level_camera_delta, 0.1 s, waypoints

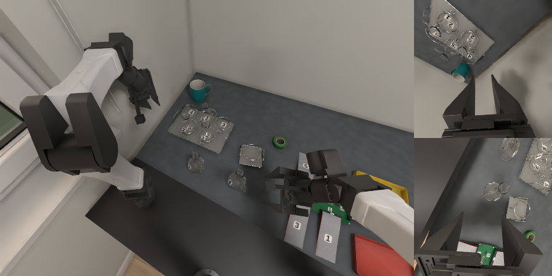R 185 568 177, -35 90 25, 13 -21 97, 75. L -192 496 462, 16 90 41, -93 27 -24, 32. Camera 1493, 0 84 54, 100 0 0

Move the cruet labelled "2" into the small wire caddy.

R500500500 L517509500504530510500
